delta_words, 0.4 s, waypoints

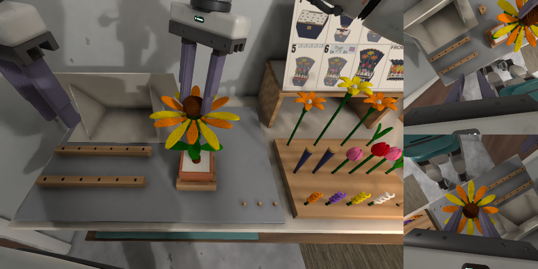R -14 259 307, -16 97 -20, -78 0 62, 47. L -246 230 239, 0 100 0, 94 0 -35, 38. Base. Head 11 50. Camera 1333, 0 76 65, 100 0 0

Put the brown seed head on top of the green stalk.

R down 9 tipaway 0 close 10 L right 0 B500500500
